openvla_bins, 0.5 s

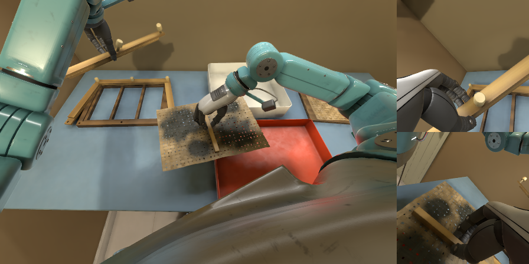R 32 -26 468, -6 53 84, -98 12 -15, 9, tips 15 34 124, 24 57 126, 7 58 125. L -267 -237 442, -1 47 88, 77 56 -29, 24, tips 14 -27 124, 23 -66 125, 7 -66 125. Base. Head -26 57. Camera 513, 0 -54 -84

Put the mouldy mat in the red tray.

128 128 128 128 128 128 0 128 128 128 128 128 128 128 128 128 128 128 128 128 128 128 24 128 128 128 128 128 128 128 128 128 124 124 126 128 128
